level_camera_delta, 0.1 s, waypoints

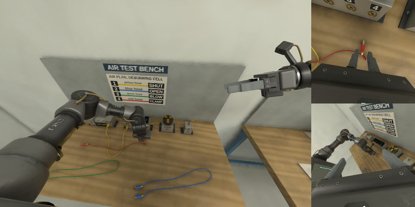R 247 190 296, -85 44 30, 49 41 77, 110. L -84 685 396, 3 98 21, 99 -1 -11, 26. Base. Camera 737, 0 66 75, 100 0 0

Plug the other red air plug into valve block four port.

R500500500 L500476493500500500500 B500500500
